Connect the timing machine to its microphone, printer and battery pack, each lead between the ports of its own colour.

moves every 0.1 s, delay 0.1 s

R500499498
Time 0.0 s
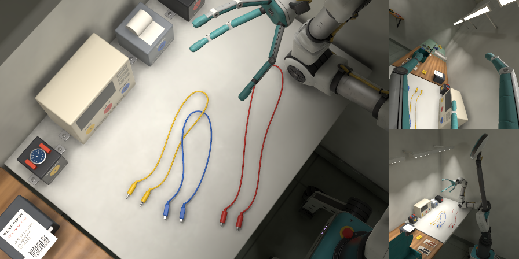C574 R506756360422507438438485577175t500404700i583548700m417548700e570841394

R500500498
hold
Re505502497
R500500499e508501495
Re511500492
Re513500490
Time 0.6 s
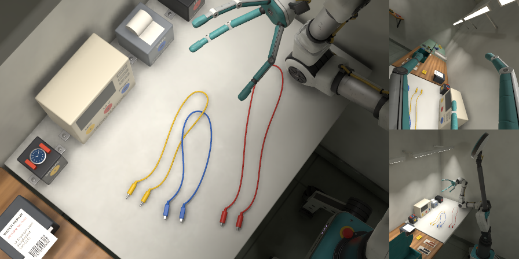C574 R506756360422507438438485577175t500404700i583548700m417548700e571841394

Re514500489
Re516498488
R500500498e518497487
Re519496486
Re520496485
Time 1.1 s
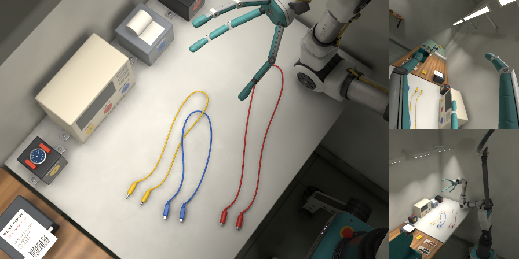C574 R506756360422507438438485577175t500404700i583548700m417548700e576840389

Re520495485
Re520494485
Re520493485
Re519492485
Re519491485
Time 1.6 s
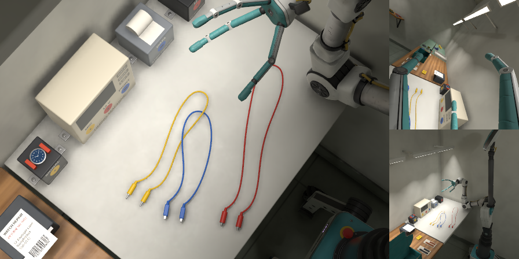C574 R506756360422507438438485577175t500404700i583548700m417548700e583838383

R500499498e519490485
Re519489485
R501498498e517489487
Re515490488
Re513492491
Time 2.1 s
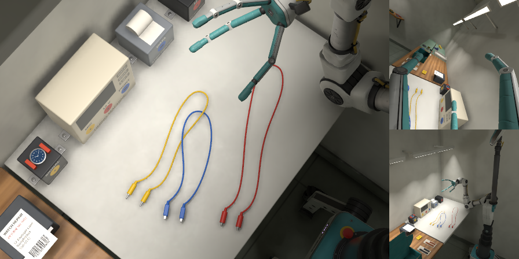C574 R506756360422507438438485577175t500404700i583548700m417548700e590834377

R500498499e510492493
Re508494495
hold
hold
hold
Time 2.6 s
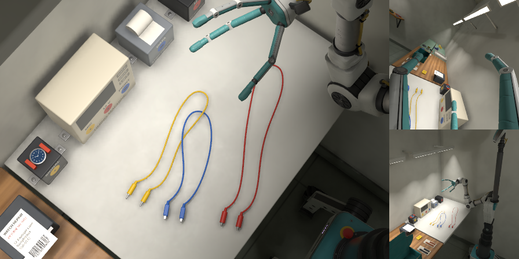C574 R506756360422507438438485577175t500404700i583548700m417548700e594832374

hold
hold
B500501500
B501506500
B504515500
B506526500
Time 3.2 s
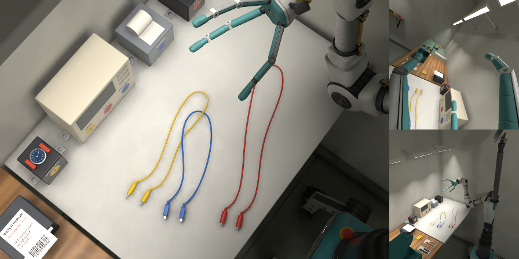C574 R506756360422507438438485577175t500404700i583548700m417548700e594832373

B508537500
B510547500
B512554500
B514560500
B515564500
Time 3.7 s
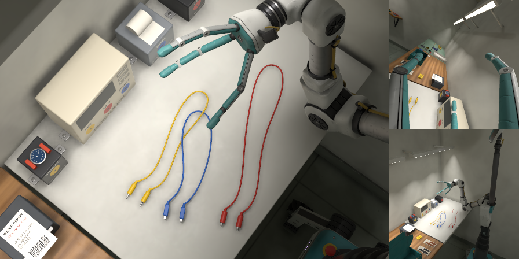C574 R489756344422507438438485577175t500404700i583548700m417548700e578831359

B516568499
B516570500
B516570500
B515568500
B514565500
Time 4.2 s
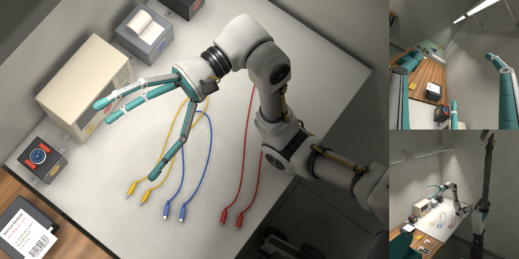C574 R462756319422507438438485577175t500404700i583548700m417548700e553831335

B513560500
B512553500
B511545500
B509536500
B506527500
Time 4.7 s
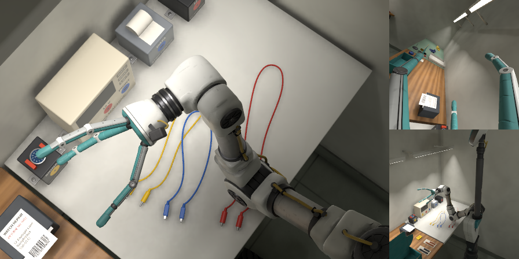C574 R441756299422507438438485577175t500404700i583548700m417548700e532832315

B503516500
hold
hold
hold
hold
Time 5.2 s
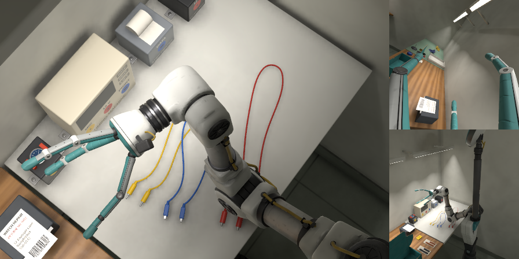C574 R438756296422507438438485577175t500404700i583548700m417548700e526832309

hold
hold
hold
hold
hold
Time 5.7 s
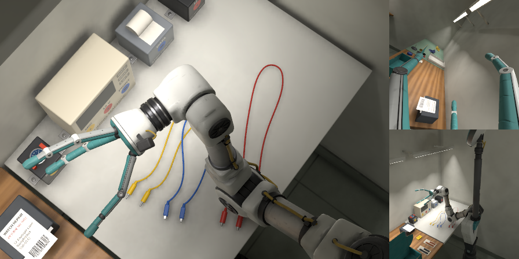C574 R437756296422507438438485577175t500404700i583548700m417548700e526832309

hold
Rt500507500i494497500m506496500
Rt500518503i483490504m517490504
Rt500536507i468482507m532482507
Rt500536505i468482505m532482505
Rt500536502i468482502m532482502
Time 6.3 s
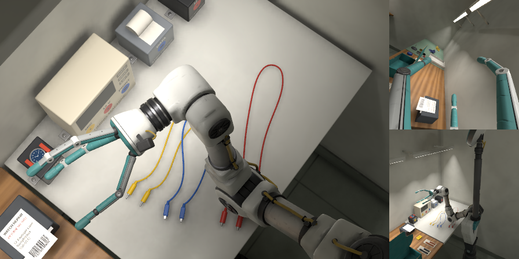C574 R438756296422507438438485577122t500433705i559534705m441534705e526831309

Rt500536498i469482498m531482498
Rt500536495i474484496m526485496
Rt500535492i481489495m519489495
Rt500534489i489494496m511494496
Rt500532486
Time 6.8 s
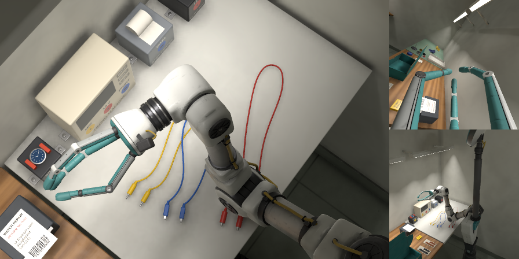C574 R438756296422507438438485577018t500493699i517510701m483510701e526832309

Rt500530484i498499499m502499499
Rt500528481
Rt500526479
Rt500523478
Rt500515482
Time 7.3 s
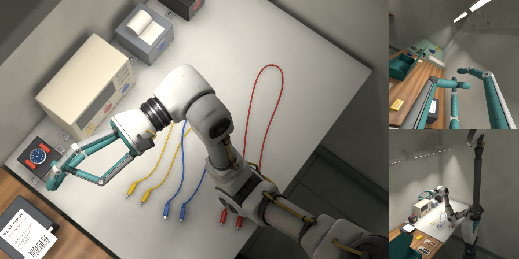C574 R438756296422507438438485577035t500542669i513508700m487508700e526832309

Rt500508489
R500498497
R500498496
hold
hold
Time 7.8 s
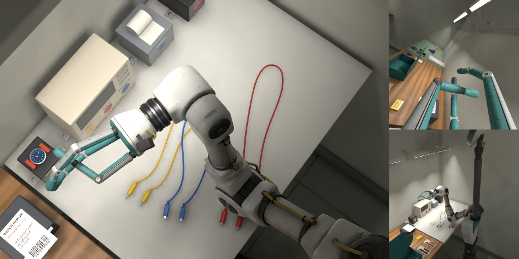C574 R437756295422507438438485577043t500554654i513508700m487508700e526831309

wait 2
R500498498
R498496499502501501500
R494493500504502503500e501496506
R488488502507504506500e503494511
R482484504510507509500e504491515
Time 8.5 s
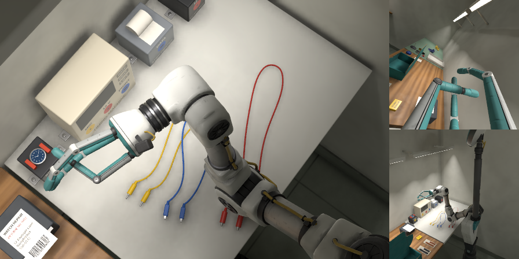C574 R436755296421507439439482577043t500554654i513508700m487508700e525831309

R477479507513509511500e505488519
R473475509517511514500e506485522
R470470511521513517500e507481526
R468466513525515520500e509478529
R467463514530516523500e511475532
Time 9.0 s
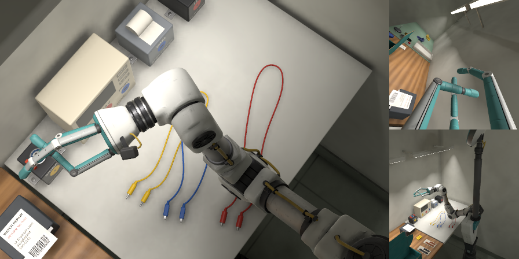C574 R426746300413504451454457578043t500554654i513508700m487508700e527826317

R468460515535517525500e514472534
R471458516541518527500e517469536
R474456515546519529500e520467536
R479457512551519531500e523465537
R485459507556519532500e527463536
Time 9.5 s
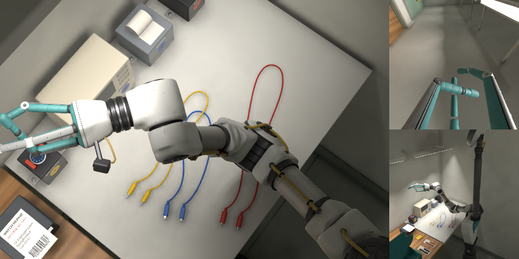C574 R413730308404491472493413550043t500554654i513508700m487508700e532814330

R491464501561518533500e531462536
R498470495566516533500e534461534
R504477490570515534500e535462531
R510482485575515536500e534465527
R516490478579514537500
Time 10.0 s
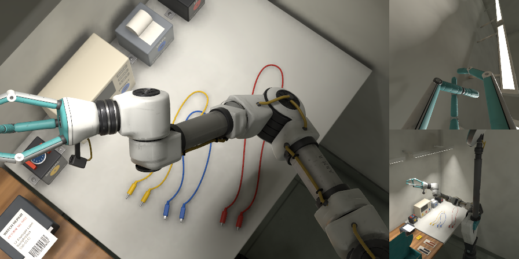C574 R411715309408469477538414466043t500554654i513508700m487508700e542799344

R519503468583512538500
R520524460586509536500
R520548457587504533500
R520574460587499529500e526476512
R522596468585494524500
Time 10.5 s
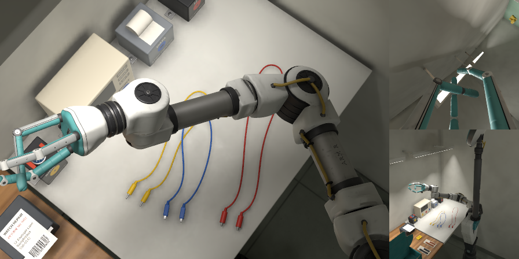C574 R418721295420467449548516414043t500554654i513508700m487508700e553787351

R524616481582490518500
R528628497578486513500
R534634514573482507500
R541634530567479502500e523482506
R547628542560478497500e521482505
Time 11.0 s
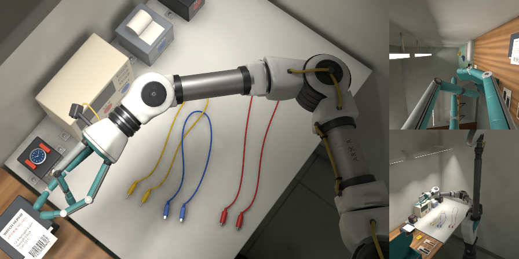C574 R430771290433519428542589484043t500554654i513508700m487508700e563780355

R553617551553477493500
R556603556546478490500
R557589556539479488500
R555574554533482487500
R551560549527484487500
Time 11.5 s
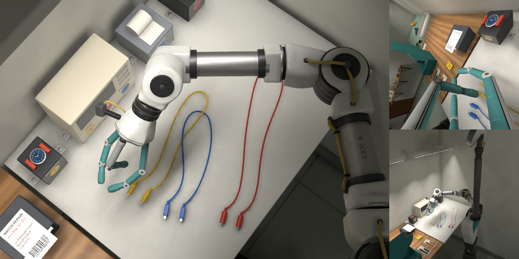C574 R452818311457568441543573553043t500554654i513508700m487508700e572775356

R544545541521487488500e509491501
R535532532515490490500
R524520521510493493500
R514510511506496496500
hold
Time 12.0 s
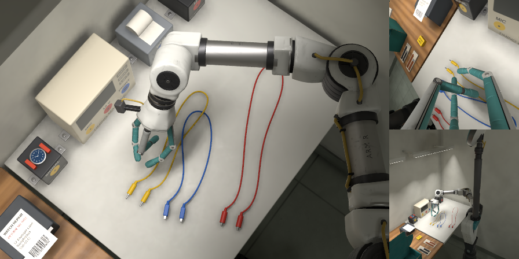C574 R467834326474585454542553574043t500554654i513508700m487508700e575772357

hold
hold
R500499499
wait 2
R499506497
R497515495
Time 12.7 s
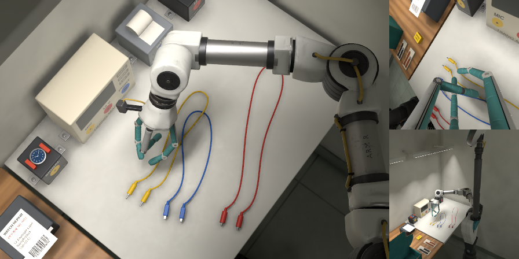C574 R469836328476586456541550576043t500554654i513508700m487508700e575772357

R496523493
R495528492
R495526492
R496523492
R497516494501501500500
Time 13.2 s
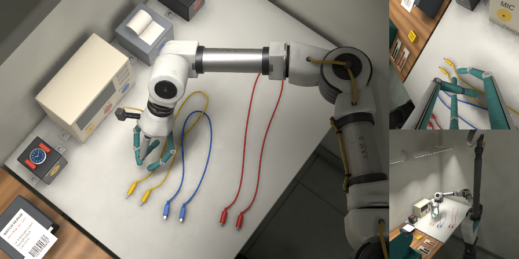C574 R467845326476586456541550576043t500554654i513508700m487508700e574775357

R498509496
hold
hold
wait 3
R496501493
R492505487500499500500
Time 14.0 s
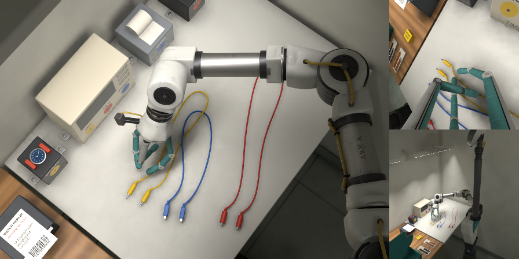C574 R466849325476587457542550576043t500554654i513508700m487508700e573777356

R488509481
R486511480
R489512483
R493513489
R497510494
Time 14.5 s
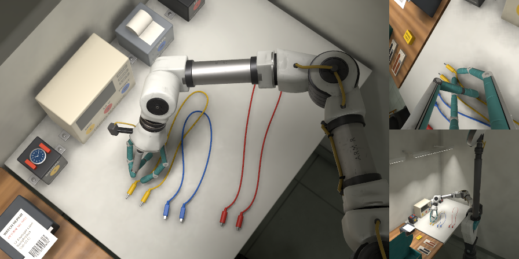C574 R462852320477587456541550576043t500554654i513508700m487508700e568779356

hold
hold
Ri501502501
Ri502502501m499503501
Ri503503501m499505501
Ri489495498m512496498
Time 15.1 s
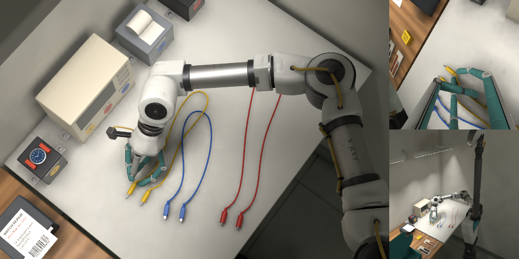C574 R461854319476587456541550576042t500554654i513507699m487506699e567780355

Ri477488490m525489490
Ri479489491m521489491
Ri482497493m514495494
Ri484502495m513499495
Ri485503495m513499495
